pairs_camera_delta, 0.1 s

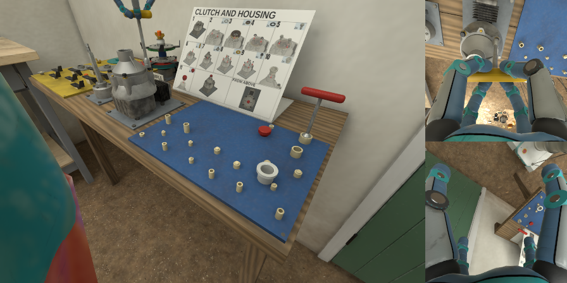R 394 -132 -178, 0 79 61, -68 -45 58, 126, tips 0 -73 123, 72 0 123, 0 72 123, -72 0 123. L -177 -305 441, -1 79 61, 96 -17 24, 18, tips 0 15 122, 16 0 122, 0 -17 122, -16 0 122. Base. Head 47 37. Camera 1088, 0 -79 -61

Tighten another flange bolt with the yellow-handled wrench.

R: position x=+0 y=+0 z=+0 rotation rx=+0.0 ry=+0.0 rz=+0.0 | L: position x=+0 y=+0 z=-1 rotation rx=+0.1 ry=-22.8 rz=-18.0 grip=-15 thumb thumb_x=-1 thumb_y=-17 thumb_z=-10 index index_x=-20 index_y=+8 index_z=-11 middle middle_x=-4 middle_y=+21 middle_z=-12 ring ring_x=+24 ring_y=+7 ring_z=-15 | base forward=+0 left=+0 turn_left=+0.0 | head pan=-0.1 tilt=-0.1
